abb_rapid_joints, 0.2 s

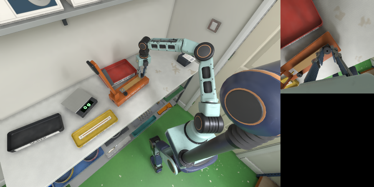R joints 18 52 59 80 -46 73 -141, 581 163 108, 0 0 -100, 11 -99 0, 29. Torso joints 328. Base. Camera -80 452 873, 52 -23 -82, -32 -95 6
MoveAbsJ [17.5,52.5,59.4,80.1,-45.7,72.9,-141.3], vmax, fine, tool0;
g_MoveTo 28.8;
Set_torso [327.8];
Set_base [0.0,0.0,0.0];

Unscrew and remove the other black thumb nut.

MoveAbsJ [18.0,52.4,59.9,80.4,-46.0,72.7,-143.4], vmax, fine, tool0;
g_MoveTo 25.1;
